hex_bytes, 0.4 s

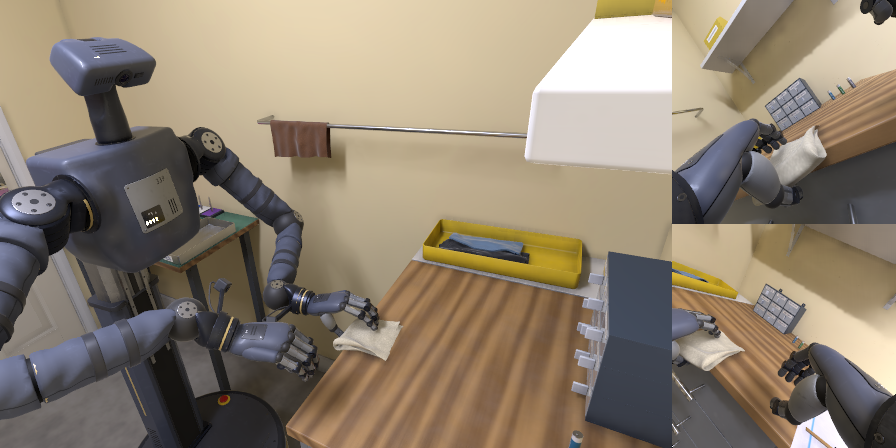R -110 550 551, 44 90 8, 89 -42 -16, 32, tips 15 24 124, 21 70 125, 4 70 126, -13 70 122, -28 72 109. L 7 634 718, 67 70 -26, -67 72 18, 66, tips 15 -7 124, 21 -88 126, 4 -87 125, -13 -88 122, -27 -89 109. Base. Camera 768, -4 44 90, 100 8 0

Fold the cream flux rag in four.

800800800800800800AB58008008008008008008008008008008008008008008007FD78680D80A7FE802506800800800800800800800800800800800800800800800800800800
